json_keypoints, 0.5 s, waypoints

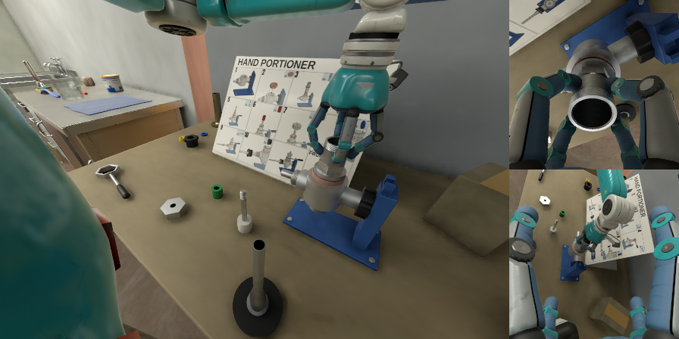R 333 -82 1408, 17 83 -53, 94 -29 -16, 126, tips 0 -73 123, 72 0 123, 0 72 123, -72 0 123. L 429 145 1095, 0 1 -100, 42 -91 -1, 35, tips 0 23 122, 25 0 123, 0 -25 123, -23 0 123. Base. Head 44 35. Camera 139 62 1241, 58 57 -58, 70 -72 0
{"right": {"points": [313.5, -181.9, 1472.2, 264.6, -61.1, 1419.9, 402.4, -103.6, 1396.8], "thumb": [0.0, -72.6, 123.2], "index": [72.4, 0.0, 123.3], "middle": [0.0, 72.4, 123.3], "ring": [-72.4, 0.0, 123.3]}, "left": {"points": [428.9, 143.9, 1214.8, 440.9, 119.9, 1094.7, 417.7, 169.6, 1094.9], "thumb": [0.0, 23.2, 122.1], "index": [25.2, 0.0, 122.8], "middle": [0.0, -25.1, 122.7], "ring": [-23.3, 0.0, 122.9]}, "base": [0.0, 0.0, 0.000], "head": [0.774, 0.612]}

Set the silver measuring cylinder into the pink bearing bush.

{"right": {"points": [313.0, -182.1, 1472.3, 264.2, -61.2, 1419.9, 402.1, -103.7, 1397.0]}, "left": {"points": [428.5, 143.4, 1212.6, 442.4, 115.6, 1092.5, 415.7, 172.8, 1092.8], "thumb": [0.0, 28.2, 122.3], "index": [30.4, 0.0, 123.3], "middle": [0.0, -30.1, 123.1], "ring": [-28.0, 0.0, 123.2]}, "base": [0.1, 0.0, 0.000]}
